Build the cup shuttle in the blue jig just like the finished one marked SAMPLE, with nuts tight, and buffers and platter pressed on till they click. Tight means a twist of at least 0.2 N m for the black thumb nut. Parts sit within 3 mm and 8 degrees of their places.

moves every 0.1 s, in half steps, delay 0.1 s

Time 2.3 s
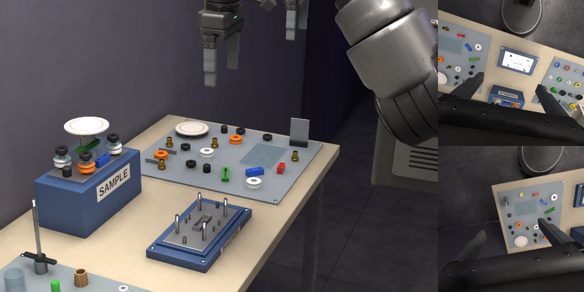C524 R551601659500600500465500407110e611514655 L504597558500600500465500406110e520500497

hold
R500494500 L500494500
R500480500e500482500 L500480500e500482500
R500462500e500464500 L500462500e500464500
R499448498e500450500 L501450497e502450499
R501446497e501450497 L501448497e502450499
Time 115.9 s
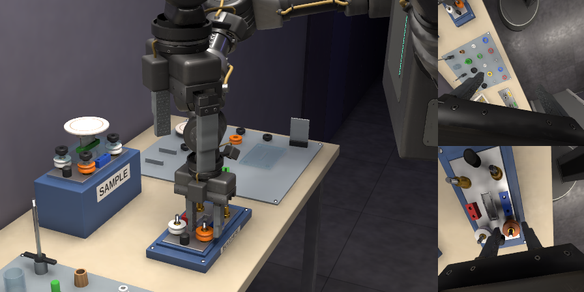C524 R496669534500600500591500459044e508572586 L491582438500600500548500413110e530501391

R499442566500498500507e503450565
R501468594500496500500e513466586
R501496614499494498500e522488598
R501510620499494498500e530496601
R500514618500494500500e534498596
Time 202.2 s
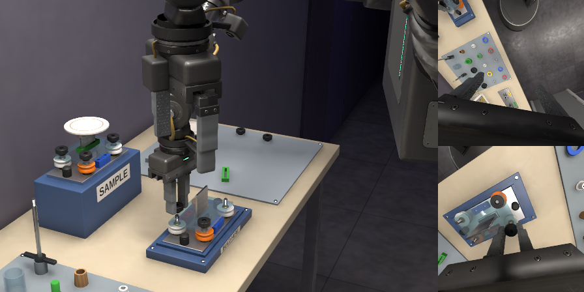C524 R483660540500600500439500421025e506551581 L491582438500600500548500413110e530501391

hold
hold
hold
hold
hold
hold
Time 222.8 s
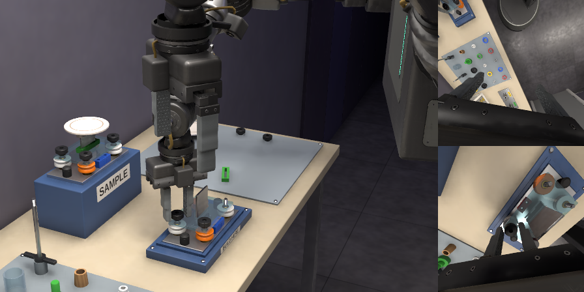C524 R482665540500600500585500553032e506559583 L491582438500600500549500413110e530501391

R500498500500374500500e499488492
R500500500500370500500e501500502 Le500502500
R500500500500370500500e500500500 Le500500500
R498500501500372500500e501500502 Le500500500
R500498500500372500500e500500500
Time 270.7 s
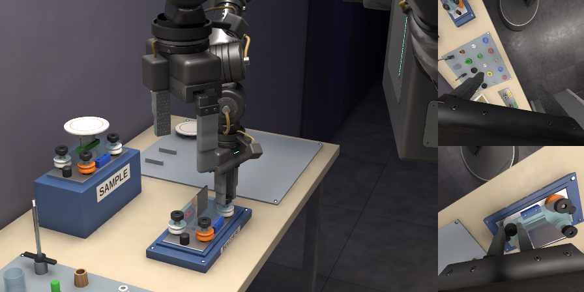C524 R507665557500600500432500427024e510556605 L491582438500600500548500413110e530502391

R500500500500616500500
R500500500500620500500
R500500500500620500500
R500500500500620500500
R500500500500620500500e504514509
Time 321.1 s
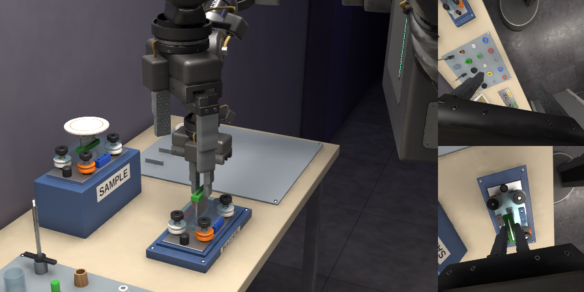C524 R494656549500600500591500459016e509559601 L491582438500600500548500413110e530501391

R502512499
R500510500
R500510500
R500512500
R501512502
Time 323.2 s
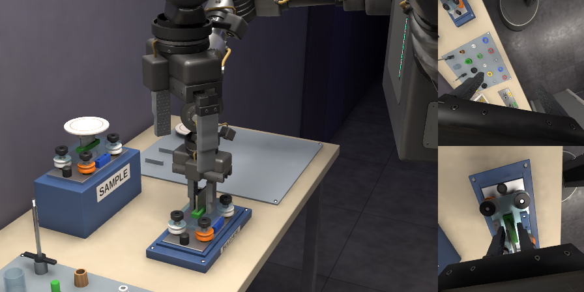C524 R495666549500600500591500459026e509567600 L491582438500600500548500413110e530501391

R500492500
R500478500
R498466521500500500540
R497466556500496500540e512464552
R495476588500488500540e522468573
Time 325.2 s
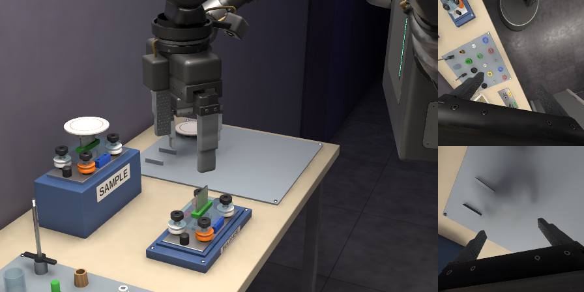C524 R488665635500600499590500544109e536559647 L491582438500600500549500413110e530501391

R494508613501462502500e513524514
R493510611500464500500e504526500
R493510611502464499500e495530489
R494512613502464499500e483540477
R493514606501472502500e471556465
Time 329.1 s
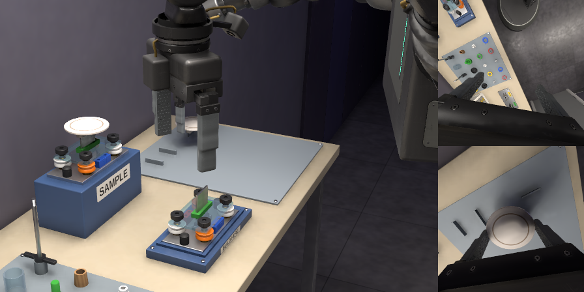C524 R487664656499600500561500579092e541565652 L491582439500600500549500413110e530501391

R508480387
R507482385e484488488
R507482385e477490482
R508480387e472492477
R508480387e471498474
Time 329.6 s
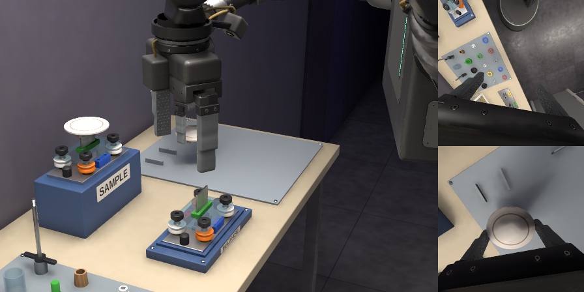C524 R489660630499600501561500579092e539563650 L491582438500600500549500413110e530501391

R508480387e466496467
R508482387e457496458
R508480387
R508480387e448484442
R506478387e445476435
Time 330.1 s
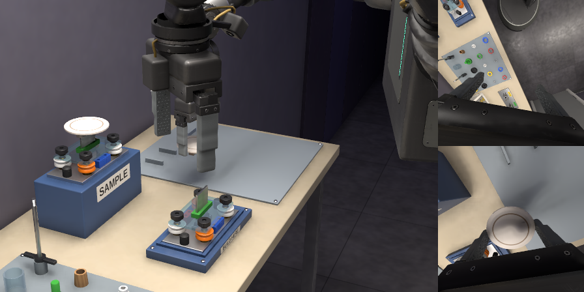C524 R491655602499600500561500579092e530562641 L491582438500600500548500413110e530501391

R506480387e447478430
R508480387e449478424
R508478387e449472420
R509482388e453478416
R507482389
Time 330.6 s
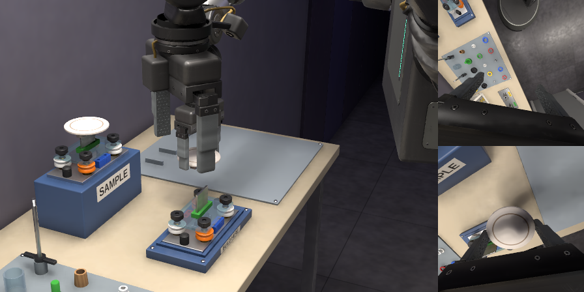C524 R493650573500600500561500579092e517556623 L491582438500600500549500413110e530501391

R508488396e464484415
R506496412e472482418
R503508444e483494446
R503516472e492510473
R500516491e496508491
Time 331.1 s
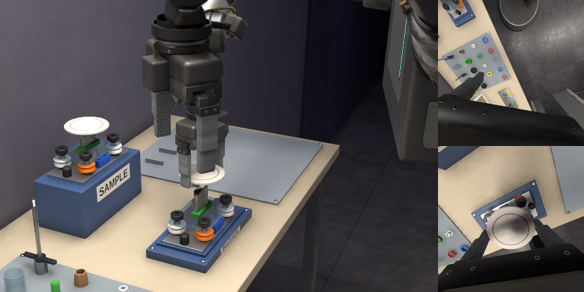C524 R495649549500600500561500579092e509553602 L491582438500600500548500413110e530501391

R500510500e499510498
R499506503e499502503
Re500500500
hold
hold
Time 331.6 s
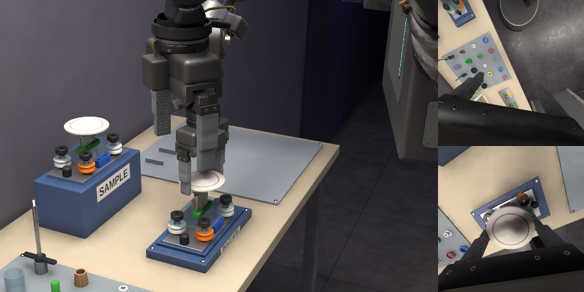C524 R495651549500600500561500579092e509554601 L491582439500600500548500413110e530501391

hold
hold
hold
hold
R501500497
R501502497
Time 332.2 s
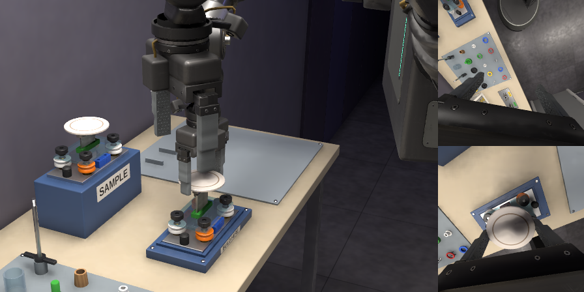C524 R495651549500600500561500579092e509554601 L491582438500600500548500413110e530501391

R501506497
R500506500
R500506500
R500506500
R502508499
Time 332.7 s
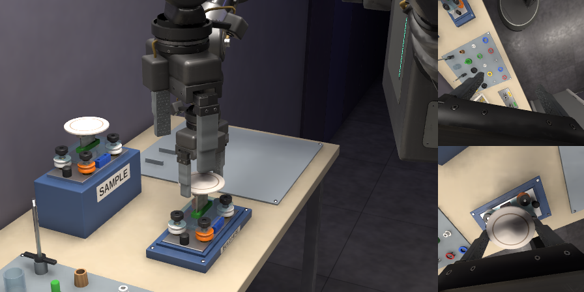C524 R495652549500600500561500579092e509555601 L491582438500600500548500413110e530501391

R502506499
R500504500
hold
hold
hold
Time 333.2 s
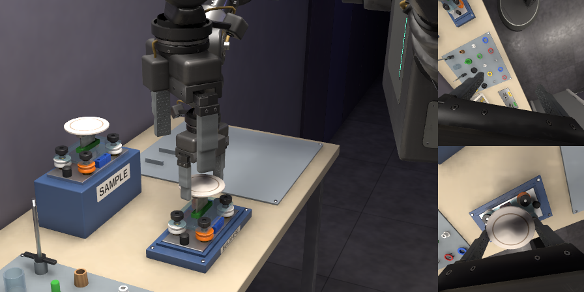C524 R495653548500600500561500579092e509556600 L491582438500600500548500413110e530501391

R501502502
R501506502
R500508500
R500510500
R500510500
R502510499
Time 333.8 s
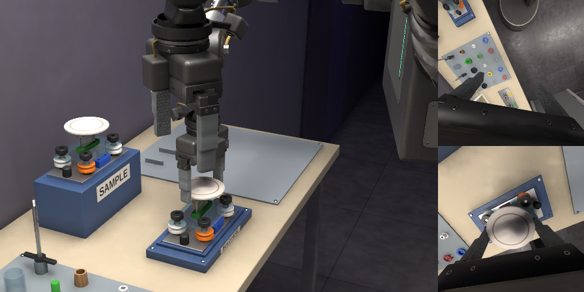C524 R495655549500600500561500579092e509557600 L491582438500600500548500413110e530501391

R500512500
R500516500
R500520500
R500524500
R500524500
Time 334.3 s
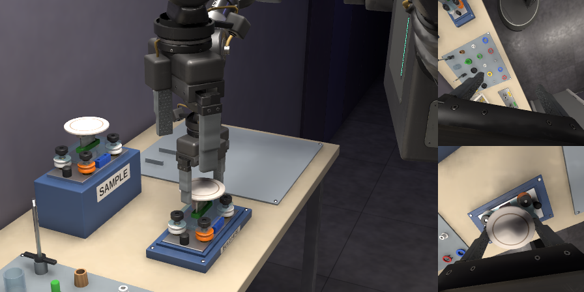C524 R495656548499600500561500579092e509558600 L492582438500600500548500413110e530501391

hold
hold
R501512502
R501502502499500498518
R501500502
hold
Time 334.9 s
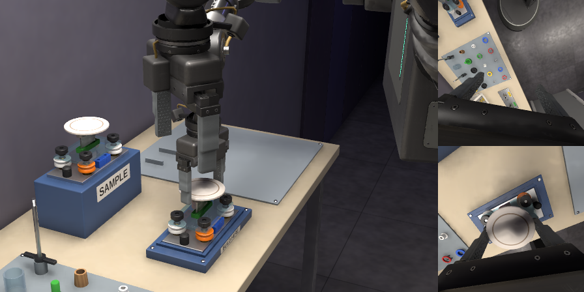C524 R495656549500600501561500579100e509558600 L491583438500600500549500413110e530501391

hold
R504496498
R502490499
R500480500
R498464501
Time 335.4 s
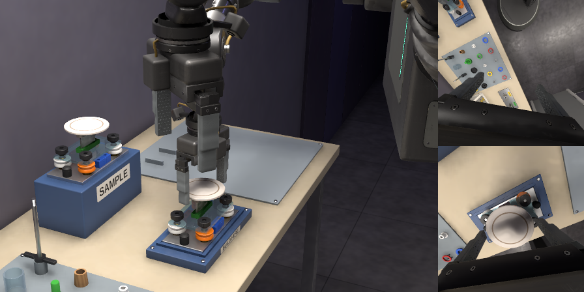C524 R495654549500600500561500579110e509557601 L491582438500600500549500413110e530501391

R498454501
R502460499
R502472499
hold
hold
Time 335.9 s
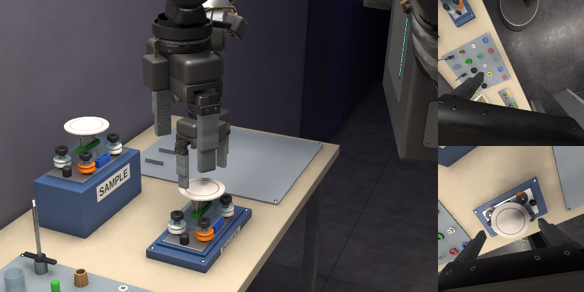C524 R495646548500600500561500579110e509551601 L491582438500600500548500413110e530501391

hold
R500470500
R500440500e505442502
R500418500e510414498
R503420501e513420499
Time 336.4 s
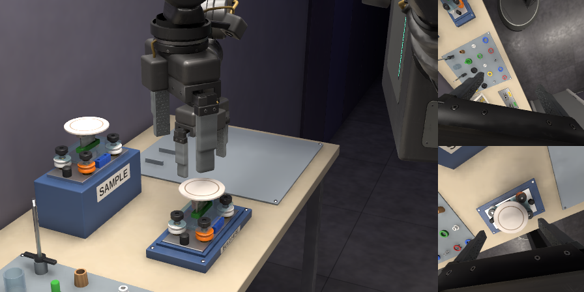C524 R495636549500600500561500579110e510541602 L491582439500600500548500413110e530501391

R502432499
R500454500
R498476501
hold
hold
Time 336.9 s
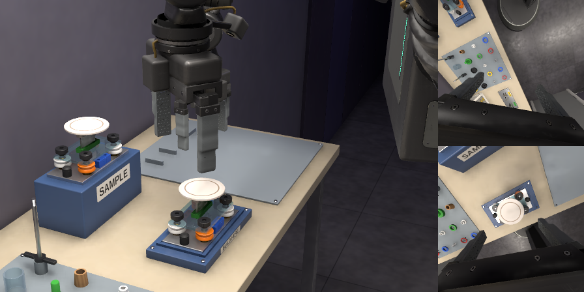C524 R495626549500600500561500579110e512533602 L491582438500600500548500413110e530501391

R500500500
hold
hold
hold
hold
hold
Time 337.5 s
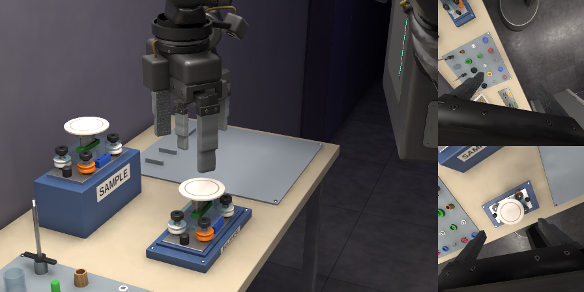C524 R495626549500600500561500579110e512533602 L491582438500600500548500413110e530501391

hold
hold
hold
hold
hold
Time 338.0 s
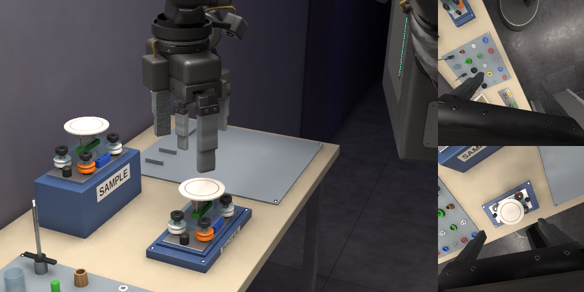C524 R495626549500600500561500579110e512533602 L491582438500600500548500413110e530501391

done
